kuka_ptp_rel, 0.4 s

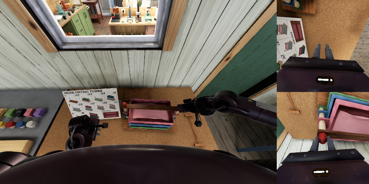R joints 87 86 -114 131 -44 -28 111, 403 -284 277, 42 9 -90, -20 98 0, 27. L joints -42 0 1 140 14 -95 75, 257 248 232, 6 0 -100, -100 1 -6, 16. Torso joints 943. Base. Head 0 54. Camera 126 -2 844, 58 0 -82, 0 -100 0

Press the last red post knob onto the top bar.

R: PTP_REL {A1 0.39, A2 0.31, A3 0.52, A4 0.54, A5 -1.06, A6 0.13, A7 0.66}
R: GRIP(24.6)
L: PTP_REL {A1 -0.25, A2 -0.16, A3 0.07, A4 0.11, A5 0.03, A6 0.20, A7 -0.19}
